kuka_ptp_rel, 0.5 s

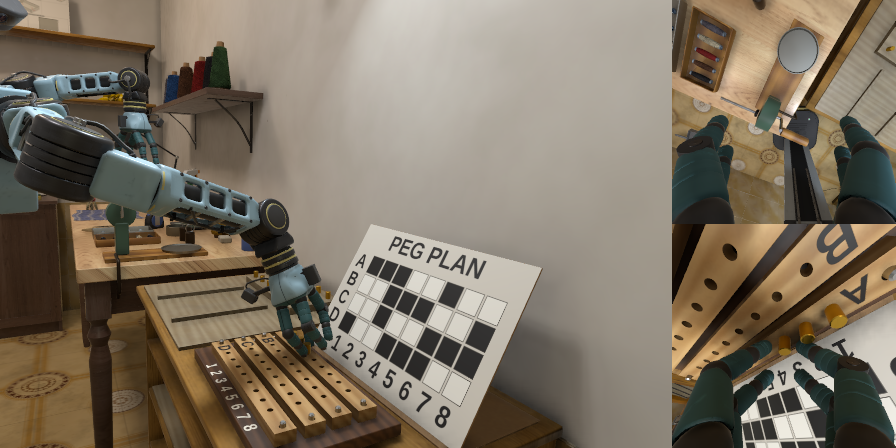R joints 104 116 -123 101 -126 60 159, 288 -669 64, 15 -41 -90, 94 35 0, 24, tips 18 -20 131, 19 20 131, -19 19 131, -19 -19 131. L joints 117 31 -97 88 -67 97 -32, 479 111 340, 0 0 -100, 0 -100 0, 112, tips 19 66 131, 19 -66 131, -19 -66 131, -19 66 131. Torso joints 664. Base. Camera -326 -1101 383, 83 54 -15, 55 -84 4

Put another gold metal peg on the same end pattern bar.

R: PTP_REL {A1 -0.95, A2 -0.52, A3 6.62, A4 7.22, A5 2.05, A6 5.88, A7 -3.66}
R: GRIP(23.9)
L: PTP_REL {A1 -0.03, A2 -0.02, A3 -0.01, A4 -0.09, A5 -0.01, A6 0.00, A7 -0.06}
